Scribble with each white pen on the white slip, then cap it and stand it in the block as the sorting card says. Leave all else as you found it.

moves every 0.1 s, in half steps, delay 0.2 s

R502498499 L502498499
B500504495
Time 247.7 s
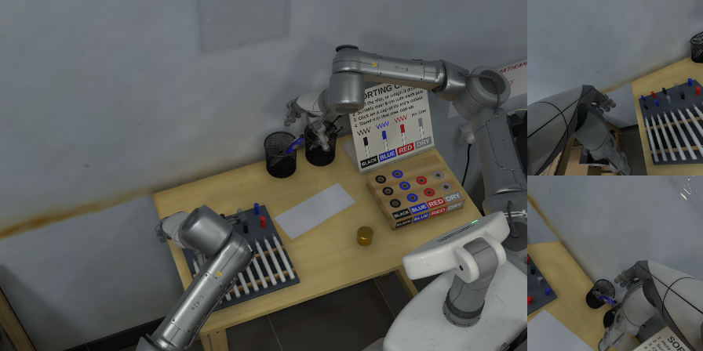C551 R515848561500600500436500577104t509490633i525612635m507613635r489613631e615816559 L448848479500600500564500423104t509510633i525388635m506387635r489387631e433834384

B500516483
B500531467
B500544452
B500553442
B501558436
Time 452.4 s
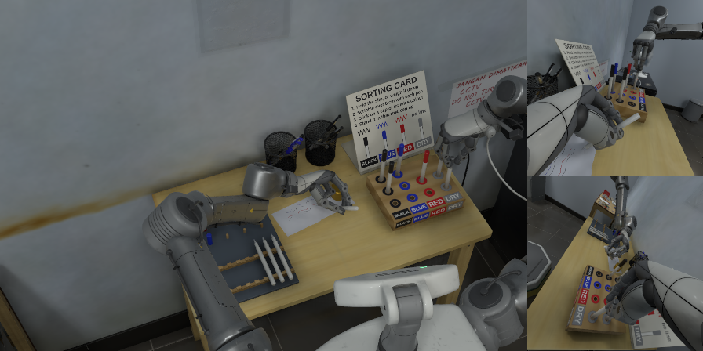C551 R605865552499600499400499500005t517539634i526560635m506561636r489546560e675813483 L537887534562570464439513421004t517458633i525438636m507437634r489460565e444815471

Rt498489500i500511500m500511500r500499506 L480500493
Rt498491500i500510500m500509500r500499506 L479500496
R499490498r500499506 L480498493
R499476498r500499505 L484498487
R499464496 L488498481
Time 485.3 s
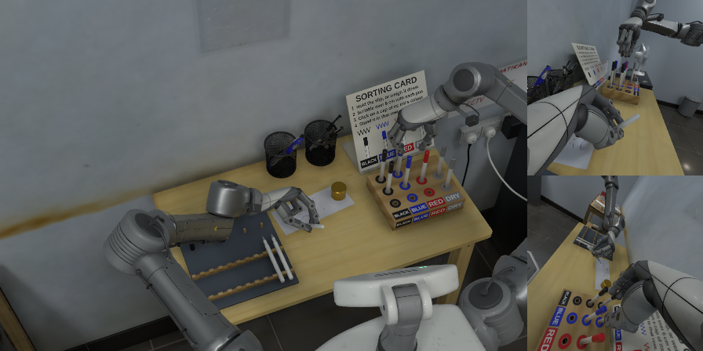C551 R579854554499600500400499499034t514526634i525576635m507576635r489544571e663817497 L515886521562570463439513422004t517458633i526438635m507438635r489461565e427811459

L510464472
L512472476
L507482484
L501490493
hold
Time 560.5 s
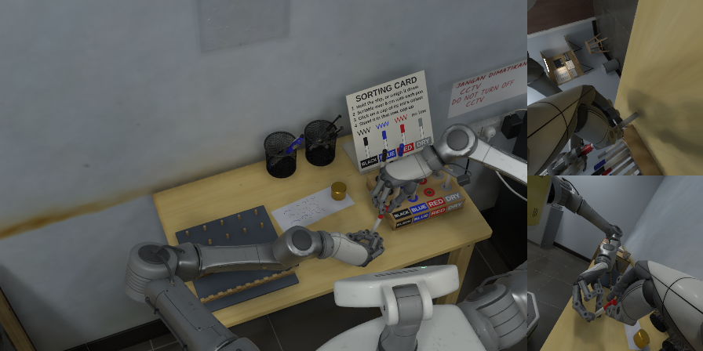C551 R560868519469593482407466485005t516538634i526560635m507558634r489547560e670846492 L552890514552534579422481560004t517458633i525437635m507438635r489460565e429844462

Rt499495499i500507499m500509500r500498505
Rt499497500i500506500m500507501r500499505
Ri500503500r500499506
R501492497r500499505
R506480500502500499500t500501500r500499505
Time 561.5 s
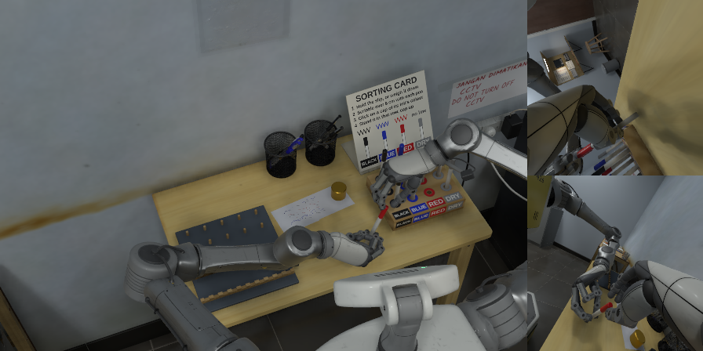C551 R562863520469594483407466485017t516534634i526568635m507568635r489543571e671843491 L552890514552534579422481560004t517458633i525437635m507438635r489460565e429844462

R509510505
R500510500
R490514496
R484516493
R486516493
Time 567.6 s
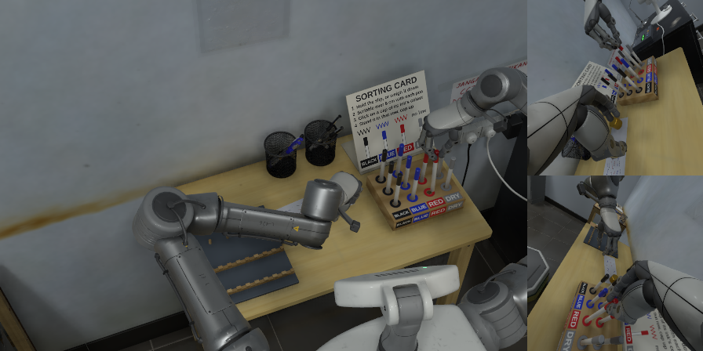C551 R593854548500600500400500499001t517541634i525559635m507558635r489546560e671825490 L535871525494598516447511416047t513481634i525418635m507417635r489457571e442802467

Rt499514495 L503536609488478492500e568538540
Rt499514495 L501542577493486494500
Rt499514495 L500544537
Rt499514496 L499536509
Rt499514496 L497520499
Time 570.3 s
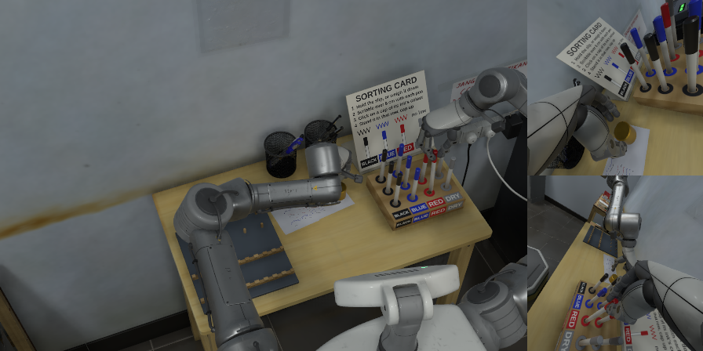C551 R592854549500600500400500499001t517541634i526559635m507558635r489546560e671825491 L536889556500600500466500406047t513481634i525418635m507417635r489457571e459815478

R499502496t497514495 L499528496e506518504
Rt497510497i499497499m499494497 L499516496
R499500496t497510497
R499502496t497510497
R499504498t497510497 L499498498
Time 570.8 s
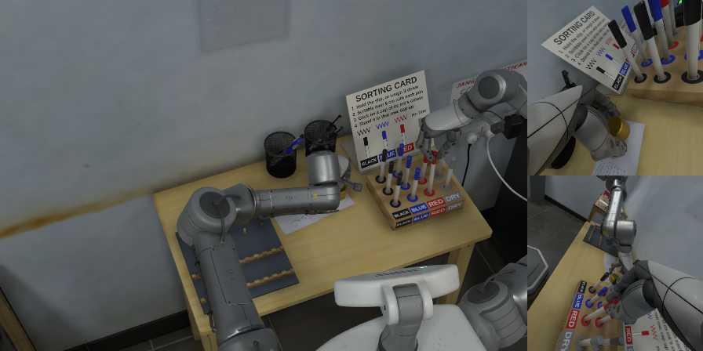C551 R592855549500600500400500499002t517540634i526559635m507558635r489546560e671826491 L536897556500600499466499406047t513481634i525418635m507417635r489457571e460820479

R499504498t497510497
R499504496t497510497
R499504496t497510497
R499504498t497510496m499494496
R499502498t497510496
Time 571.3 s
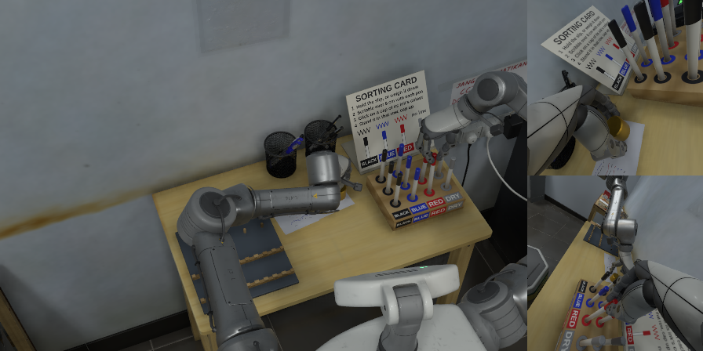C551 R592857549500600500400500499002t517540635i525559635m507558635r489546560e671826490 L536897556500600499466499406047t513481634i525418635m507417635r489457571e460821479

Rt497510497
R499498496t497509497
Rt497509497
Rt497510497 Lt500498500i500501500m500501500
R502502495501500502500t497510497 Lt501495500i500505500m500505500
R506506493502500506500t497510497 L499494496
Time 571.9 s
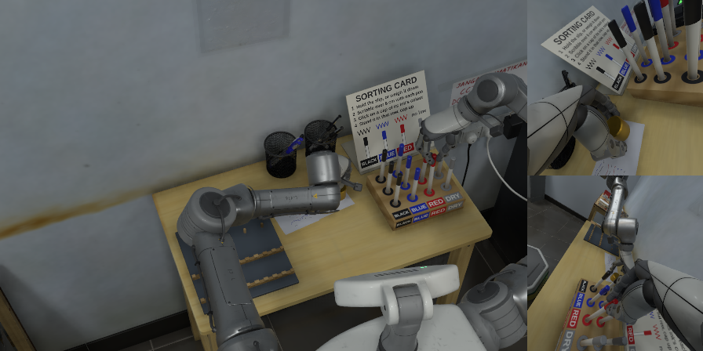C551 R592858549500600500400500499002t517540634i525559635m507558634r489546560e671826490 L536897556500600499466499406047t513481634i525418635m507417635r489457571e460821479

R506510493504500505500t497510497 L500478496t501496500i500504500m500505500
R504512494503500503500t497510497 L503460490t501497500i500504500m500505500
R500514496t497510497 L512460465t500497500i500499500m499500500
R499518496t497510497 L521472435t500501500i500499500m500501500
R499518498t497510497 L528488415t500495499i500502500m500503499r500500499e489486494
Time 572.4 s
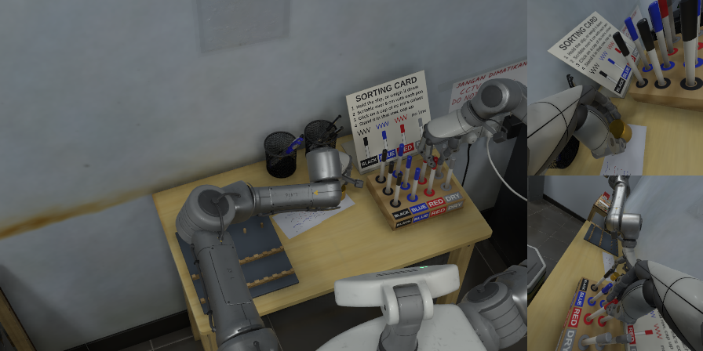C551 R593861548497600502400497499002t517540634i525559635m507558634r489546560e674827488 L537892555500600500466500406036t514475634i525424635m507423636r489457571e459818478

R499516498t497510497 L534496407t500495499i500504500m500505499r500500498e494490496
R499510498t497510497 L534500407t500493499i500505499m500504499r500500497e497498499
Rt497510497 L534502407t500502501i500501500m500500501r500500501e500498500
Rt497510497 L530506415t500500501i500503500m500503501
Rt496510497 L525512428t500499501m500504501
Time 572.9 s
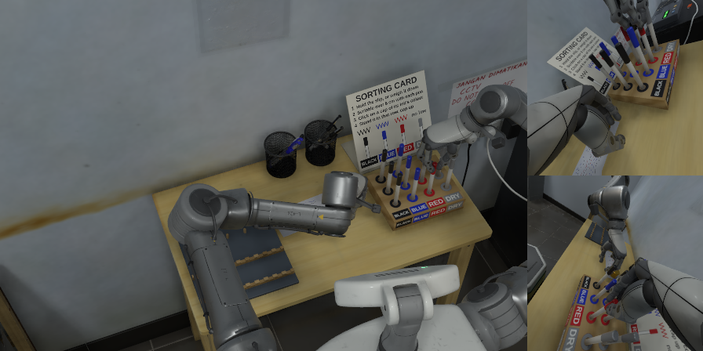C551 R594865548497600502400497499002t517540634i525559635m507558634r489546560e674828487 L545890532500600500466500406026t515469633i525427635m507427635r489457569e456814476

Rt496510497 L515520453t501497500i500504500m500505499
Rt496510497 L506526478t501496500i500504500m500506499
Rt496510497 L501526493500500500500t501496500i500504500m500505500
Rt496510497 L500524496i500504500m500504500
Rt496510497m500494498 L500514496t501497500i500504500m500504500
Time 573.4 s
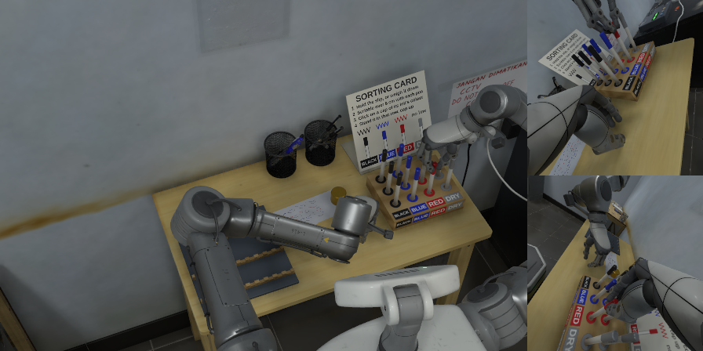C551 R593865548497600502400497499002t517540635i525559635m507558634r489546560e674828487 L550894520500600500466500406019t516468634i525432635m507433635r489457571e457818477

Rt496510497 Lt501497500i500504500m500505500
Rt496510496 Lt501496500i500504500
Rt496510497 Li500504500m500505500
Rt496510497 Lt501497500i500504500m500505500
Rt496510497 Lt501497500i500505500m500505500
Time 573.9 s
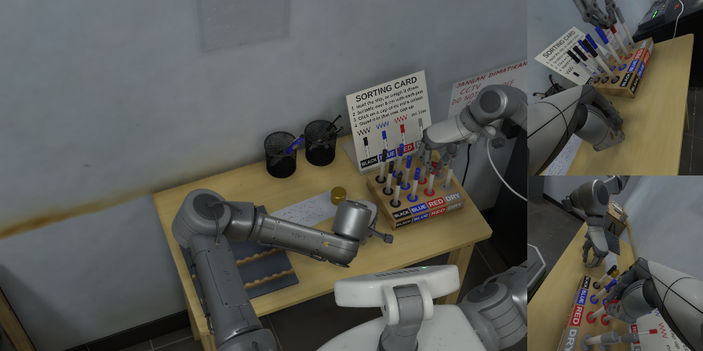C551 R593865548497600502400497499002t517540634i525559635m507558635r489546560e674828487 L550897519500600500466500406008t516462634i525438635m507439635r489457571e457821478

Rt496510497 Lt501497500i500505500
Rt498506498i500498499m500496498 L497492499t500503500i500495500m500492500
Rt500501500i500499500m500499500 L498474501t499507500i500490500m500488500e506474498
Rt500499500i500501500m500501500 L495458509t498510500i500486500m500486500
L488452524t498511500i500488500m500488500
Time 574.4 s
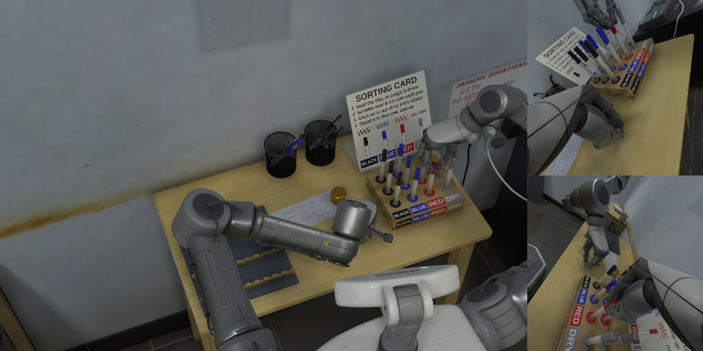C551 R593865548497600502400497499003t517540635i526559635m507558635r489546560e674828487 L550896520500600500466500406004t517461634i525440635m507440635r489457571e457820478

Rt500499500i500501500m500501500 L479454545t498511500i500489500m500489500
Ri500502500m500501500 L471456561t498511500i500489500m500489500
Rt499496500i500505500m500505500 L465458573t499509500i500491500m500491500
Rt499492499i500509500m500510500r500498504 L461460580e500474494
R499488496t499491499i500510500m500512500r500499506 L462466582e508482499
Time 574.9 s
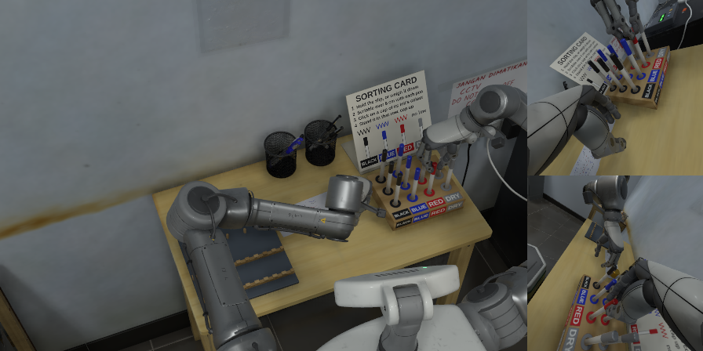C551 R593865548497600502400497499007t516538635i526561635m507560635r489546560e674828487 L545885531500600500466500406040t514477634i525421635m507421635r489457571e456811476

R499466496t498490499i500511500m500511500r500499506 L464478577
R500444496t499494500i500507500r500499506 L470494564
R502432488r500499505 L477508546
R510432470 L486518525
R523444439 L493522509
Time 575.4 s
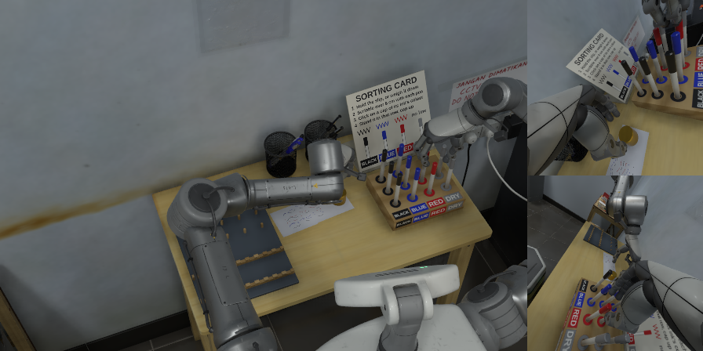C551 R594857548497600502400497499033t515526634i526575635m507575635r489544569e674826488 L536880551500600499466499406047t513481634i525417635m507417635r489457571e456808475

R532462420 L497520499
R530474425 L500512496
R520484447
R507494474 L497502499
hold
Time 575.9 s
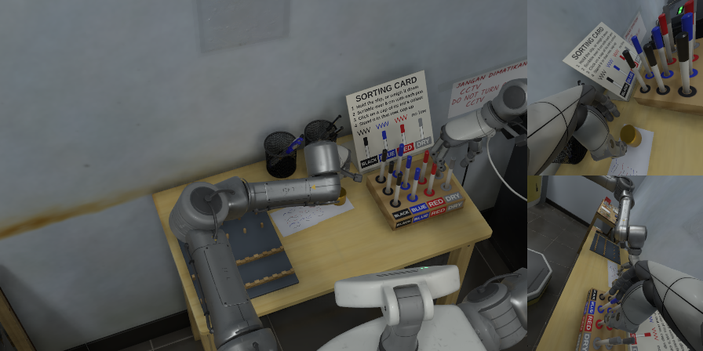C551 R600846533497600503400497499034t514526634i526576635m507575635r489544571e681814474 L535884553500600500466500406047t513481634i525417635m507417635r489457571e457813476

R499500498 L499500498
hold
hold
hold
hold
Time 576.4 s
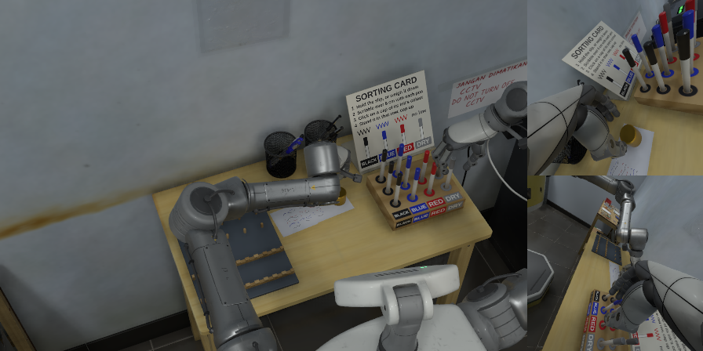C551 R600846531497600502400497499034t514526634i526576635m507575635r489544571e682812471 L535885553500600500466500406047t513481634i525417635m507417635r489457571e457813476

L502516495
L506532489e507518506
L504538490
L501536493
L499536496
L499530498
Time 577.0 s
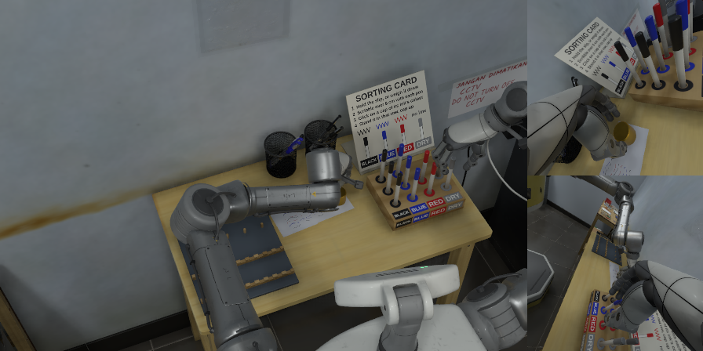C551 R600846531497600502400497499034t514526634i526576635m507575635r489544571e682811471 L536890552500600500466500406047t513481634i525417635m507417635r489457571e457816477

L499516498
hold
L499498496
hold
Lt500498500i500502500m500502500
